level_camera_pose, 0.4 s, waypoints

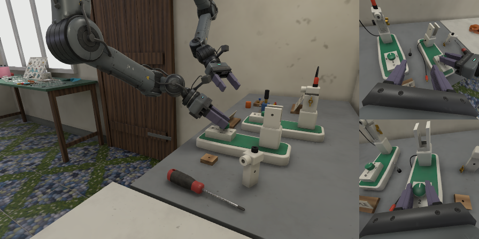R 145 238 669, 79 57 -23, -29 1 -96, 32. L 198 147 839, 40 58 -71, -87 0 -49, 63. Base. Camera 1127, -1 32 95, 100 2 0
R536559417579557477471501404032 L550537460540558429413500451063 B500500500

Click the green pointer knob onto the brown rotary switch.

R536560417579557477471501404022
